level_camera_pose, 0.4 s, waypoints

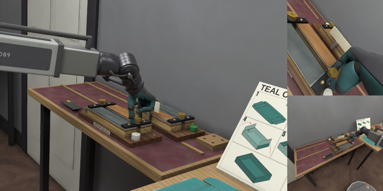R 16 449 1259, 0 100 0, 53 0 85, 14, tips 15 24 122, 15 69 123, 6 36 87, -9 31 78, -19 32 70. Base. Camera 527, 2 28 96, 100 -9 0
R504612565500600500553500585014t500500500i500500500m500500500r500500500l500500500 B500500500

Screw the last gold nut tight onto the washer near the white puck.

R504612565500600501552499585007t500507500i500499500m500501500l500500501
